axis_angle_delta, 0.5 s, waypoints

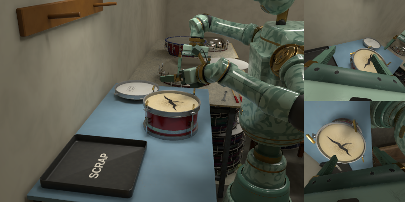R 374 -49 255, 6 24 -97, -100 5 -5, 110. L 438 203 316, 75 -59 -30, -63 -78 -3, 110. Base. Camera 388 1234 649, 12 -91 -39, -99 -14 2

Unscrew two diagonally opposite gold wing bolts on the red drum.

right position: -1.5 -5.3 1.5; rotation: -0.94 0.26 0.24 15.5
left position: 0.0 0.0 0.0; rotation: 0.66 -0.75 0.07 0.1
base: 0.0 0.0 0.0
